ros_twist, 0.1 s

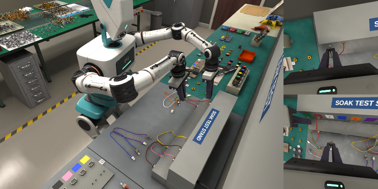R 482 -3 168, 22 20 -95, -18 -95 -24, 11. L 609 133 125, 19 -4 -98, -19 -98 0, 14. Base. Camera 581 -780 820, -30 70 -65, 91 41 2

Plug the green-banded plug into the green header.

right_twist: {linear: {x: 0.000, y: 0.000, z: 0.000}, angular: {x: 0.00, y: 0.00, z: 0.00}}
right_gripper: {position: 0.000}
left_twist: {linear: {x: 0.028, y: -0.010, z: -0.002}, angular: {x: 0.00, y: 0.00, z: 0.00}}
left_gripper: {position: 0.000}
cmd_vel: {linear: {x: 0.000, y: 0.000}, angular: {z: 0.00}}
